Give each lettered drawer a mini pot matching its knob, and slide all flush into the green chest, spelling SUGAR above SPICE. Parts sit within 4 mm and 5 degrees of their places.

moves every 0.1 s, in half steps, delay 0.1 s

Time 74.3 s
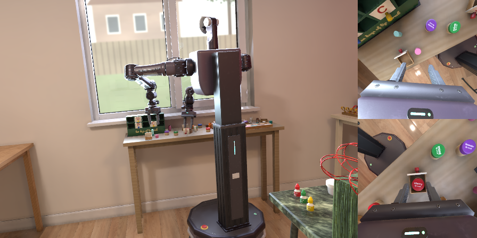C510 R514605760487597478414500551046e589503767 L452592738501600502591500458059e429494672

R594468526504560495500 L589498579511482496500e517506578
R609478531508582493500 L592500582512482497500e523506583
R615482531507590490500 L592508582512480497500e530510587
R615482531505592489500 L589516583512480497500
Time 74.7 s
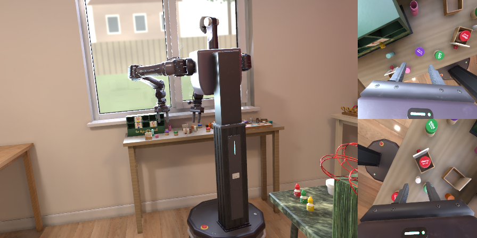C510 R534600766484598490447500585046e616502770 L469593754503600510595500470059e434495691

R615480533503594488500 L589522585512482497500
R615482533500594487500e584488481 L587526584512482497500
R615482533497592488500 L586526586512482497500
R609482531497590488500 L583526582514482498500
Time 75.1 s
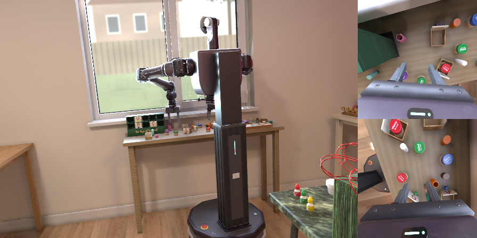C510 R559596774490599502517500599046e637500766 L489598773503598519599500485059e446502709

R592482525494578489500 L572524568513484500500
R570484519493562490500 L555520552512488499500e552522544
R543488511494536493500 L533512533509494500500e534510527
R524492505498512495500 L516504518
